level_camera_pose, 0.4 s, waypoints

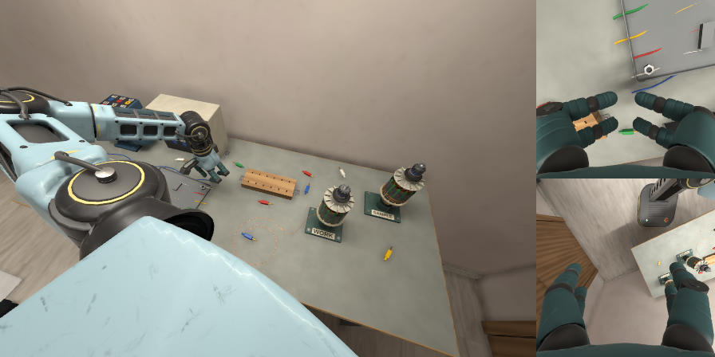R 436 56 -169, 0 100 0, -74 0 67, 112, tips 19 -66 131, 19 66 131, -19 66 131, -19 -66 131. L -197 568 420, 1 100 -1, -81 1 59, 18, tips 19 18 110, 19 -17 109, -19 -17 109, -19 17 109. Base. Head 42 54. Camera 646, 0 81 59, 100 0 0
R609514208500600500426500567112t500500500i500500500m500500500r500500500 L451642355501600499419501559018t500500500i500500500m500500500r500500500 B500500500 E500500

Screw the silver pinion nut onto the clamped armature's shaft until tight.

L439654359500600500412500548018 E499500
